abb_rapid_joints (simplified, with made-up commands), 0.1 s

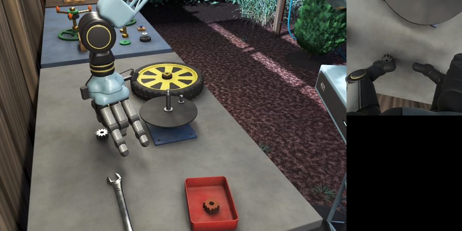R joints 14 46 29 96 -26 47 -109, 756 79 53, -3 2 -100, -70 71 4, 39, tips 0 -32 158, 30 123 159, 0 30 160, -30 123 159. Torso joints 500. Camera 497 767 563, 10 -83 -54, -99 -12 0
MoveAbsJ [14.4,45.7,28.9,95.7,-26.1,47.1,-109.0], v10, fine, tool0;
g_MoveTo 38.8;
Set_thumb [0.0,-32.1,157.7];
Set_index [30.3,122.9,158.7];
Set_middle [0.0,30.0,159.9];
Set_ring [-30.3,122.6,158.9];
Set_torso [499.8];

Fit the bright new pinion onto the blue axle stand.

MoveAbsJ [14.7,48.3,27.9,90.8,-27.3,48.4,-110.8], v300, fine, tool0;
g_MoveTo 38.9;
Set_thumb [0.0,-32.5,157.7];
Set_index [30.3,124.9,156.7];
Set_middle [0.0,30.3,160.1];
Set_ring [-30.3,125.0,156.7];
